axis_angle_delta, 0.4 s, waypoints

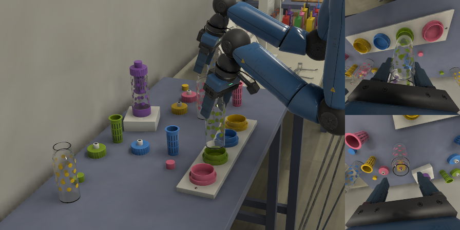R 559 -212 197, 34 0 -94, -1 100 0, 77. L 423 70 179, 32 -14 -94, 39 92 0, 57. Base. Camera 2 1284 793, 37 -82 -44, -92 -39 -4

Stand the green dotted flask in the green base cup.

right position: 0.1 -0.1 -6.0
left position: -0.2 0.0 -2.6; gripper: 4.7
base: 0.0 0.0 0.0
